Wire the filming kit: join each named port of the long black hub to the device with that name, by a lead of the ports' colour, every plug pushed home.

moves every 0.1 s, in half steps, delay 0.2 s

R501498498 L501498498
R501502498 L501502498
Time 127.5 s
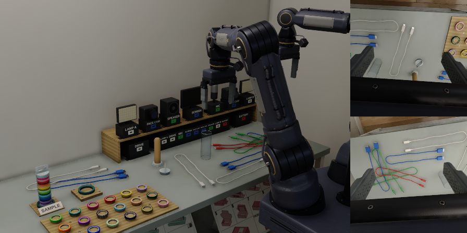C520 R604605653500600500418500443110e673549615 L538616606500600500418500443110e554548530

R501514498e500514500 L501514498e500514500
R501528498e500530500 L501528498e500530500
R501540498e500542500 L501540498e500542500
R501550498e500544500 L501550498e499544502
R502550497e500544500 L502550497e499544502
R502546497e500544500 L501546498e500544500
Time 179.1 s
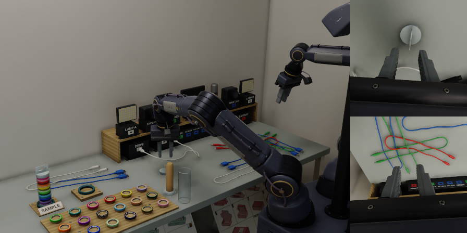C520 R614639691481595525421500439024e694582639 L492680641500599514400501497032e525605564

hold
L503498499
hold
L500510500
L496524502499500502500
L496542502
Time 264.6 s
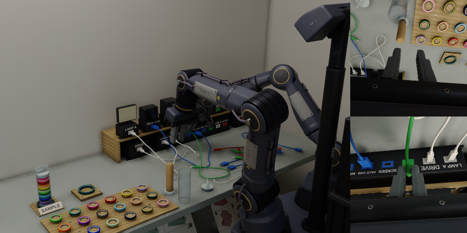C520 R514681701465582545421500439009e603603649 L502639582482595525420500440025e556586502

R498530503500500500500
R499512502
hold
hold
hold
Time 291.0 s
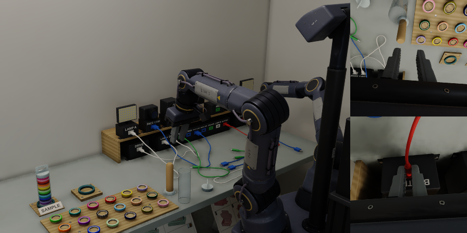C520 R592688771464581546421500439009e648623677 L502639582482595525420500440025e556586503

hold
hold
hold
R486498517
hold
hold
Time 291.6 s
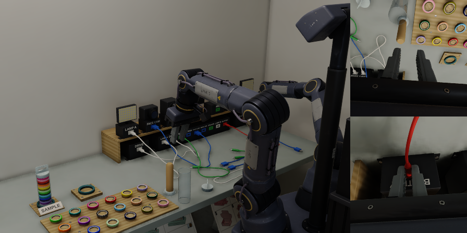C520 R592688771465582545421499439009e647624677 L503639582482595525420500440025e556586503

R489498512
R493498507
R496498502
R499498497
hold
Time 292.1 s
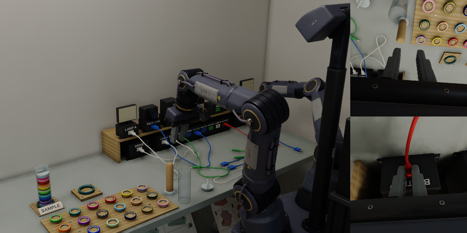C520 R592688771464581546421500439009e648623677 L502639583482595525420500440025e556586503

hold
hold
R499498497502500501513
R499498497
hold
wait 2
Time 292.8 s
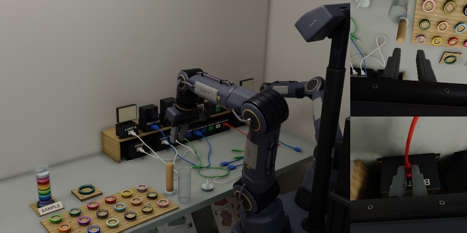C520 R592688771464580547421500439021e649622676 L502639583482595525420500440025e556586503

hold
R505492493
R510482485
R516470470498498499500
R521460449493494495500
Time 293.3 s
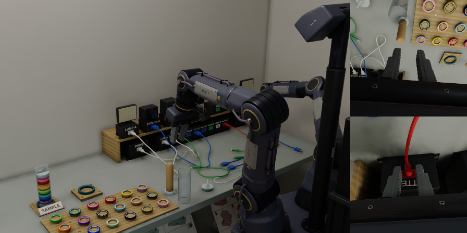C520 R593687770464580547421500439022e650620675 L502639583482595525420500440025e556586502

R517460427486486488500
R506470407478476480500
R489488393472468473500
R473504384471460468500e482484490
R465512378476456469500
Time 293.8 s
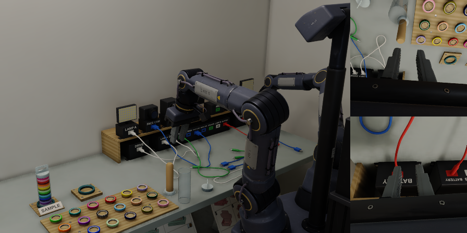C520 R595680751468590530431500428022e653610668 L502639583482595525420500440025e556586503

R465514378484454474500
R466512377490454483500
R468510378496456492500
R468510381499456502500
R467510380502456508500
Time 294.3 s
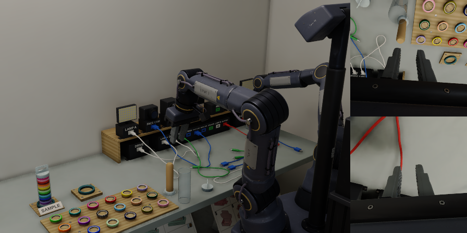C520 R586683719480598508465501406022e652603662 L502639583482595525420500440025e556586503

R468510381502456518500
R469508376501456530500
R472506383499458536500e556494475
R474506394497460539500
R480504416497468537500
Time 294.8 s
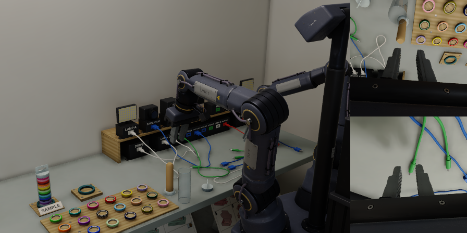C520 R578686688460592499504501400022e661597653 L502639582482595525420500440025e556586503

R487502442495478528500
R491500467496488517500
R497500486
R499498497499498502500
hold
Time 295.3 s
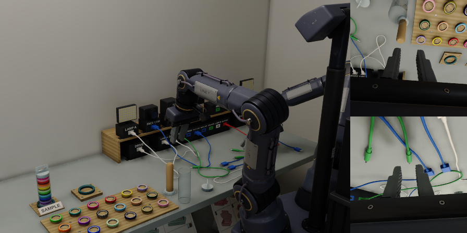C520 R574687675444582488522501402022e670600654 L502639583482595525420500440025e556586503

R500498500
R495502497500500500493
R482508495500502500500
R465514491
R452520489500502500500
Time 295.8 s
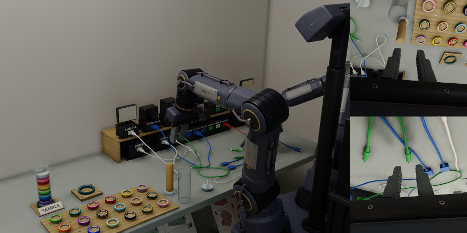C520 R573687674444582488522500402018e669601655 L502639583482595525420500440025e556586503

R454526490500502500500
R469530493
R486528495
R497524498500502500500
R499518497500500500504
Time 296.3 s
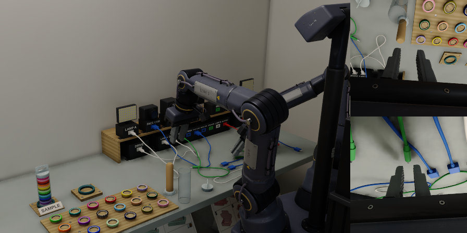C520 R563694673444582488521500402015e660604662 L502639583482595525420500440025e556586503

R503508499
R506500499
R512498501
R516498501
R519500501
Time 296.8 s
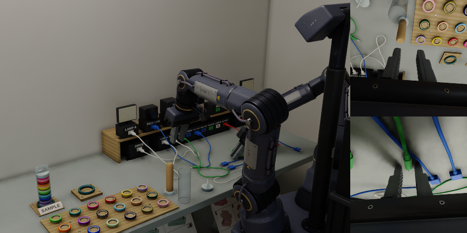C520 R564697673444582488521500402019e660606663 L502639583482595525420500440025e556586503

R519500501
R519500501
R516500501
hold
hold
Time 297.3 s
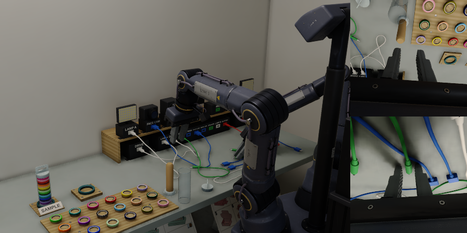C520 R568697673443581488521500402019e664605661 L502639583482595525420500440025e556586503

hold
R503500499501500498481
hold
hold
hold
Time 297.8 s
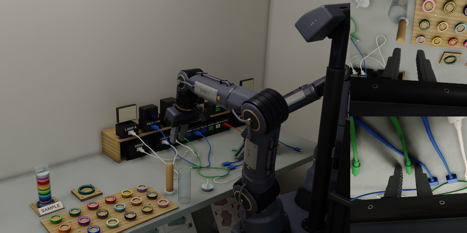C520 R568697673444582488521500402019e664605661 L502639583482595525420500440025e556586503

hold
hold
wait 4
R500484500500502500500
R500466500500504500500
R498438499500512500500
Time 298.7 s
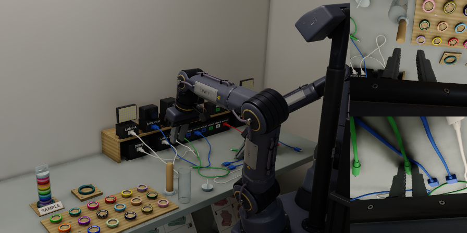C520 R569697673444582488521500402009e664605661 L502639583482595525420500440025e556586503

R500416500500522500500
R499394502500538500500
R499384502500550500500
R499376502500552500500
R499376502500546500500
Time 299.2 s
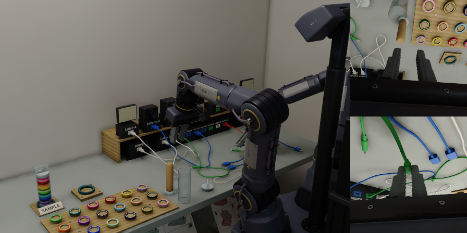C520 R568677674443582500499500400009e664590641 L502639583482595525420500440025e556586503

R499380502500534500500
R499380502500524500500
R500380500500518500500
R500380500500514500500
R499378502500510500500
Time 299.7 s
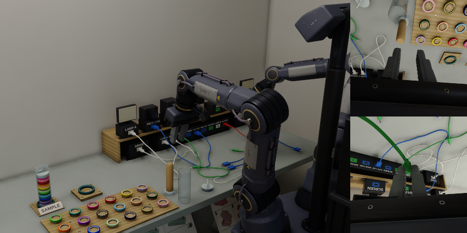C520 R568645675446582519466500406009e665582622 L502639582482595525420500440025e556586503

R499378502500510500500
R499382502500510500500
R497386505502512501500
R491420528502516501500
R483468549500518500500e473516567
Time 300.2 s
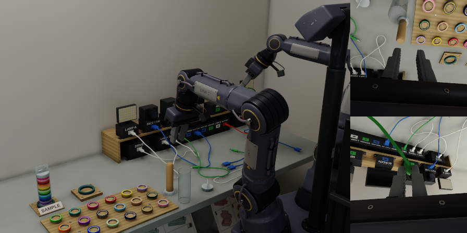C520 R568613675449582525457500410009e664583624 L502639582482595525420500440025e556586503

R478530563500516500500e478518560
R479576566500514500500
R478600563502510501500
R481600560502510501500
R482602561500510500500
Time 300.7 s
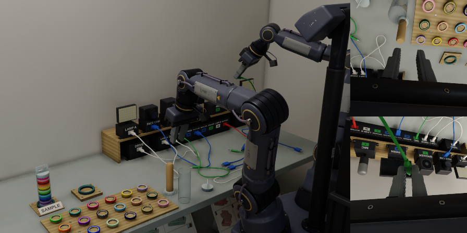C520 R563616689453582531445500417009e659587638 L502639583482595525420500440025e556586503

R482600561500510500500
R480602561500510500500
R481598562502512501500
R488596570502522501500
R496590573500530500500e464530545
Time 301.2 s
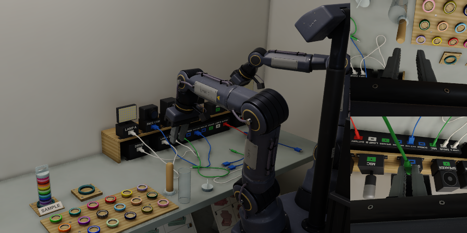C520 R557643705456582536437500422009e652593650 L502639583482595525420500440025e556586503

R504592564500530500500e465530539
R509602550502526501500e469528534
R504606537502516501500
R495602528
R484592533
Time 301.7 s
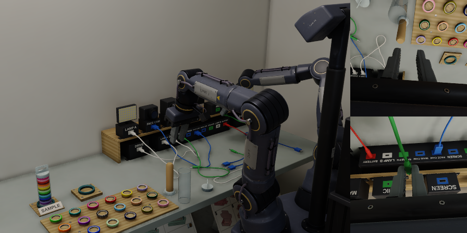C520 R557669722465582545421500438009e643601661 L502639583482595525420500440025e556586503

R477570537
R476548535
R482528526
R491510513
hold
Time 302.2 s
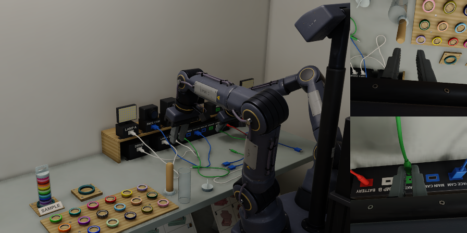C520 R552689731465582545421500439009e635611669 L502639583482595525420500440025e556586502

hold
hold
R499496502
R497492505
R494492505502502501500
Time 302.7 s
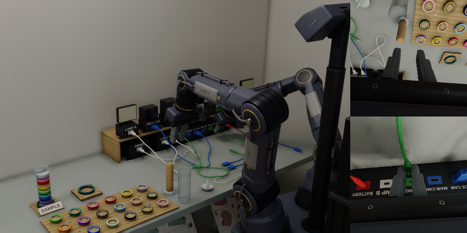C520 R551689732465582545421500439009e634611669 L502639583482595525420500440025e556586502

R494492505
R495492504
R495492507
R495494507
R495496507
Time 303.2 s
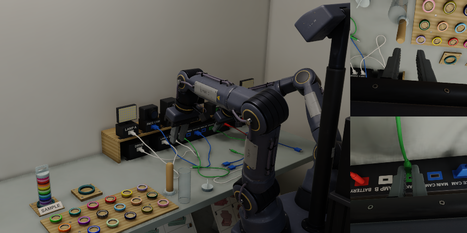C520 R549688734465581546420500440009e633612670 L502639583482595525420500440025e556586503

R494498505
R493498507
R494498508
R494498508
R492496509
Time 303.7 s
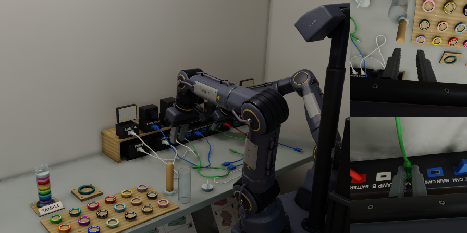C520 R548688736465582546420500440009e631614671 L502639583482595525420500440025e556586503

R493496507
R492496509
R492496509
R490496510
R489496512
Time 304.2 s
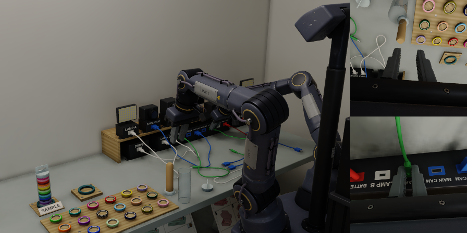C520 R547688738466582546420500440009e630616672 L502639582482595525420500440025e556586503

hold
hold
R490496515
R487494518
hold
